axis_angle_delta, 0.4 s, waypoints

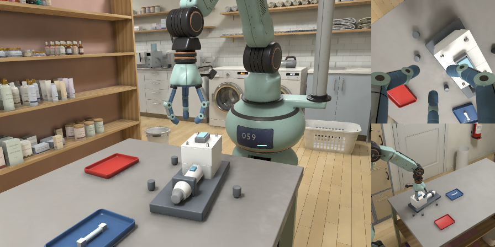R 445 -87 957, 1 -1 -100, 86 51 0, 50, tips 0 -33 146, 29 16 146, -29 17 146. Base. Camera 1120 284 1145, -85 -47 -26, -48 88 -3

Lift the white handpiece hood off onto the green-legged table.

position: 1.6 5.8 -0.3; rotation: 0.01 0.01 -1.00 21.6; gripper: 5.0; thumb: 0.0 0.0 0.0; index: 0.0 0.0 0.0; middle: 0.0 0.0 0.0
base: 0.0 0.0 0.0
